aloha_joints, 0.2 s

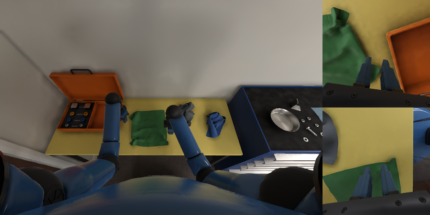R joints -24 5 101 0 -105 -66, 430 -60 104, 0 0 -100, -100 0 0, 23. L joints 4 12 91 0 -103 -34, 507 249 104, 0 0 -100, 50 87 0, 23. Torso joints 775. Base. Head 0 57. Camera 100 0 887, 54 0 -84, 0 -100 0
[0.077, 0.206, 1.595, -0.003, -1.801, -0.598, 0.25, -0.420, 0.081, 1.755, -0.002, -1.834, -1.149, 0.24, 0.775, 0.000, 0.000, 0.000, 0.000, 1.001]

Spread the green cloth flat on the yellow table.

[0.060, 0.257, 1.499, -0.003, -1.757, -0.450, 0.18, -0.449, 0.056, 1.756, 0.002, -1.818, -1.118, 0.18, 0.775, 0.000, 0.000, 0.000, -0.001, 1.001]
